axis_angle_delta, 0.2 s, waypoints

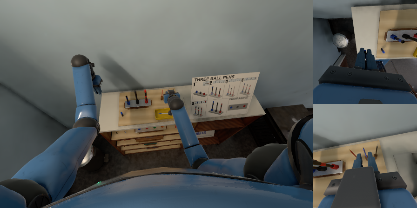R 620 -160 122, 79 -1 -61, -1 -100 0, 20. L 634 281 199, 0 -1 -100, -23 -97 1, 9. Base. Camera 98 -9 859, 52 -7 -85, -13 -99 0

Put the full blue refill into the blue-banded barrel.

right position: 2.8 -0.1 -0.1; rotation: -0.59 0.66 0.47 0.1
left position: 0.0 -0.1 0.0; gripper: 0.0
base: 0.0 0.0 0.0
